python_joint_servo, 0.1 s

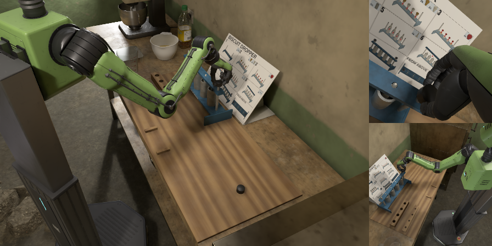R joints 32 17 92 -95 25, 601 -316 224, -7 1 -100, 86 -51 -7, 24, tips 13 27 124, 24 67 126, 7 67 124, -10 40 59. Torso joints 887. Base. Camera -378 -855 969, 60 45 -66, 60 -80 0
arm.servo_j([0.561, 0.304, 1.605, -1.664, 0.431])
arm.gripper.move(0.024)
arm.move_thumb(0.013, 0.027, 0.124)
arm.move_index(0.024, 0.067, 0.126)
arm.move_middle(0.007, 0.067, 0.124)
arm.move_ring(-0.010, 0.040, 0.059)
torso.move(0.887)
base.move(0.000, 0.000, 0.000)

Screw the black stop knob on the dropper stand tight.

arm.servo_j([0.530, 0.325, 1.638, -1.698, 0.927])
arm.gripper.move(0.010)
arm.move_thumb(0.016, 0.036, 0.122)
arm.move_index(0.023, 0.063, 0.124)
arm.move_middle(0.006, 0.064, 0.124)
arm.move_ring(-0.010, 0.041, 0.057)
